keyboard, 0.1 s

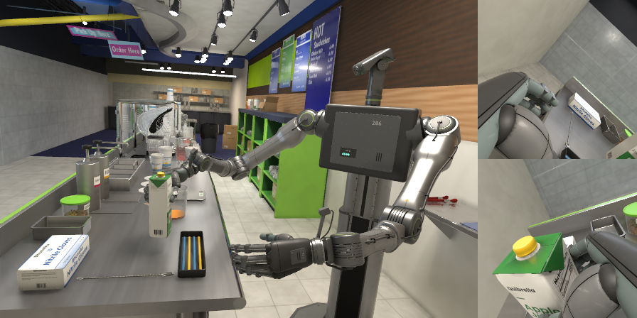R -266 365 1017, 0 56 -83, -100 0 0, 61, tips 19 15 148, 24 94 149, 4 94 149, -15 94 144, -33 90 130. L 55 376 727, -70 24 67, 69 0 72, 105, tips 18 6 148, 25 -117 149, 5 -117 149, -15 -118 145, -32 -114 127. Camera 559, 1 19 98, 100 -6 0

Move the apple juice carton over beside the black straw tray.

R> d12 r1 s12 q2 x15
